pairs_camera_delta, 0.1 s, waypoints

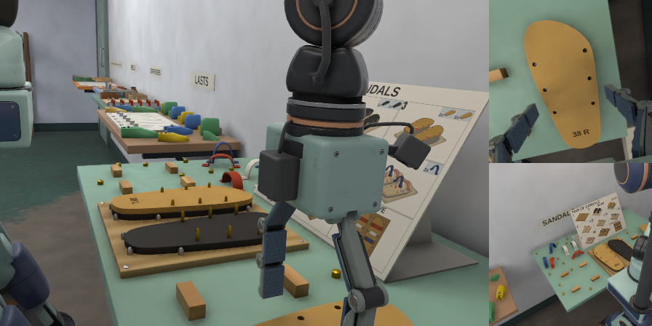R 56 149 392, -5 97 24, 42 24 -88, 120. Base. Camera 283, 5 -97 -23

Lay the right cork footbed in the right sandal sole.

position x=-2 y=+16 z=+4 rotation rx=-0.1 ry=-0.4 rz=-0.1 | base forward=+0 left=+0 turn_left=+0.0
